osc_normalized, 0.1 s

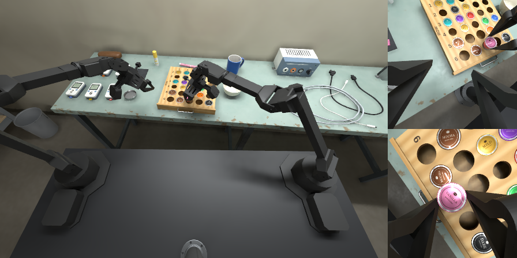R 434 34 918, 14 31 -94, 90 -43 0, 44. L 422 221 1003, 41 -40 -82, -70 -71 0, 65. Camera -137 1 1493, 55 1 -84, 1 -100 0

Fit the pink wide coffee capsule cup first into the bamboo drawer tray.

[-0.001, 0.000, -0.011, -0.001, -0.001, 0.006, -0.18, 0.000, 0.000, 0.000, 0.000, 0.000, 0.000, -0.96]
